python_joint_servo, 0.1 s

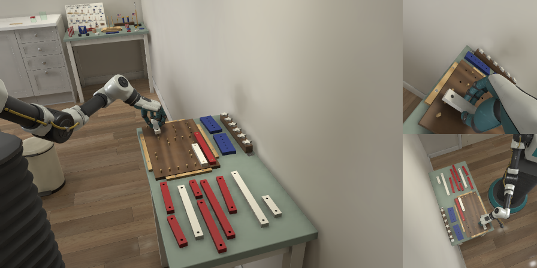R joints 41 -10 50 -45 -69 62, 643 -221 48, 5 -8 -100, 65 -75 9, 17, tips 14 32 124, 24 63 125, 6 63 125, -10 43 56, -22 41 51. Torso joints 399. Base. Camera -348 -911 663, 78 38 -49, 42 -91 -4
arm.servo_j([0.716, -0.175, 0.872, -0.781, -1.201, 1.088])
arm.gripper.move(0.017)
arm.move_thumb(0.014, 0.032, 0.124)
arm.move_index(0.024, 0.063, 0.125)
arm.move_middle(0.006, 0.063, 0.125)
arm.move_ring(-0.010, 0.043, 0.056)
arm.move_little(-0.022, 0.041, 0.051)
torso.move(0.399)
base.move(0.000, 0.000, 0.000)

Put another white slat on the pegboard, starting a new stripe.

arm.servo_j([0.722, -0.178, 0.850, -0.793, -1.201, 1.095])
arm.gripper.move(0.002)
arm.move_thumb(0.015, 0.049, 0.118)
arm.move_index(0.022, 0.055, 0.123)
arm.move_middle(0.006, 0.053, 0.121)
arm.move_ring(-0.010, 0.044, 0.055)
arm.move_little(-0.021, 0.041, 0.051)
